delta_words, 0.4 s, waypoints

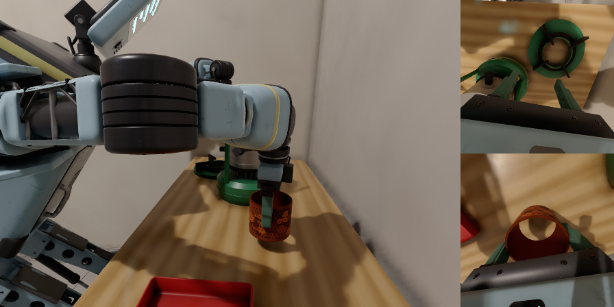R 95 273 513, 0 100 0, 28 0 96, 96. L -33 145 965, -1 100 0, 28 0 96, 74. Base. Camera 361, 0 26 97, 100 -1 0

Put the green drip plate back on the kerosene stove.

R left 48 up 30 near 78 tipaway 0 close 10 L left 7 down 78 away 49 tipaway 0
